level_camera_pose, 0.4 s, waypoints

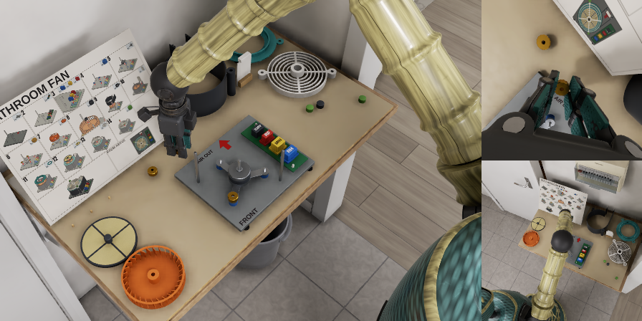R -156 1078 847, -1 100 1, 25 -1 97, 21. Base. Camera 2008, 0 80 60, 100 0 0
R461770462499600501525499597021 B500500500

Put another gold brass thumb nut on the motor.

R474765459499600500469500595000
